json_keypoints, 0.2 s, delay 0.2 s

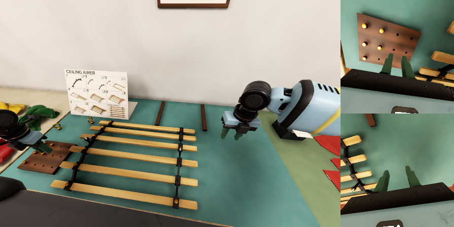R 486 -201 158, 0 0 -100, 1 -100 0, 44. L 349 617 79, 0 -2 -100, 3 -100 2, 24. Base. Head 8 44. Camera 173 11 562, 71 10 -69, 14 -99 0
{"right": {"points": [486.6, -201.7, 277.5, 486.0, -169.0, 157.7, 486.4, -233.5, 157.4]}, "left": {"points": [348.8, 619.5, 199.2, 350.1, 594.8, 79.8, 348.6, 638.9, 78.8]}, "base": [0.0, 0.0, 0.000], "head": [0.139, 0.767]}

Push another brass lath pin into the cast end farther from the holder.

{"right": {"points": [486.9, -201.4, 277.5, 486.1, -168.9, 157.6, 486.5, -233.4, 157.5]}, "left": {"points": [349.3, 673.4, 178.5, 351.3, 649.9, 58.8, 349.8, 694.0, 58.2]}, "head": [0.142, 0.765]}
